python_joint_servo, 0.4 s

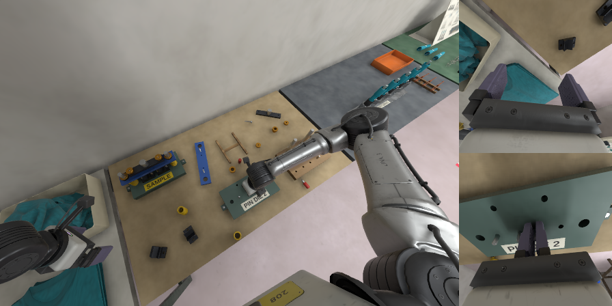R joints 74 47 -114 128 57 -70 83, 332 -188 37, 0 0 -100, 11 -99 0, 7. L joints 112 75 -123 135 86 -78 9, 349 334 213, 0 0 -100, -76 -65 0, 94. Torso joints 370. Base. Head -24 62. Camera 218 -26 700, 42 -19 -89, -41 -91 0
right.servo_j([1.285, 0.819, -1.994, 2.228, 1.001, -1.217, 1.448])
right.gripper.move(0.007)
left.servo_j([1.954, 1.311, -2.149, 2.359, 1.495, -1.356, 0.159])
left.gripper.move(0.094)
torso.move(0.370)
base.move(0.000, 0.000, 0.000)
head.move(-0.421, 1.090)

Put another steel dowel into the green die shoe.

right.servo_j([1.284, 0.817, -1.995, 2.231, 0.989, -1.221, 1.457])
right.gripper.move(0.024)
left.servo_j([1.953, 1.311, -2.150, 2.358, 1.494, -1.355, 0.159])
